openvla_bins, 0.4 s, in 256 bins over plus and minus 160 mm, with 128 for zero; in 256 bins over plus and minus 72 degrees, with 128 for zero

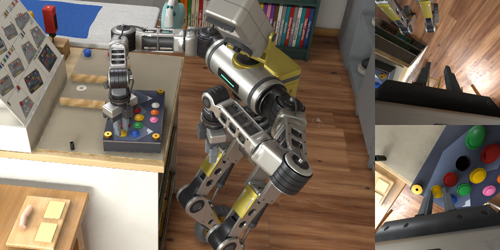R -218 16 1710, -4 76 65, 68 -46 58, 23. L 69 86 1529, -4 76 65, 22 64 -74, 34. Base. Camera 2071, 4 -76 -65

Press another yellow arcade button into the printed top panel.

128 126 126 128 128 128 89 128 128 128 128 128 128 79 128 128 128
